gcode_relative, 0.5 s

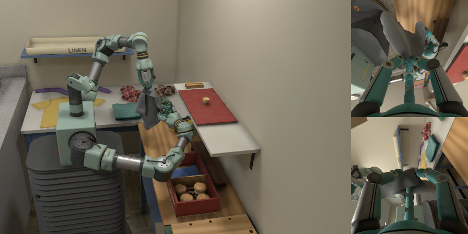R 484 111 244, -31 95 -4, -47 -18 -87, 35, tips 0 -25 147, 22 13 146, -22 13 146. L 395 133 400, 14 -24 -96, 93 37 4, 1, tips 0 9 147, 7 -5 148, -8 -4 148. Base. Camera 127 -1540 1156, 22 85 -49, 97 -22 4

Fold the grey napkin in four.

T1 G91 G1 X-6.0 Y-0.9 Z-0.5 A0.0 B0.0 C0.0 S23.7
T1 M100 (thumb) 0.0 6.8 0.2
T1 M100 (index) -5.2 -2.8 -0.1
T1 M100 (middle) 5.2 -2.9 -0.1
T2 G91 G1 X0.0 Y0.0 Z0.0 A0.0 B0.0 C0.0 S27.8
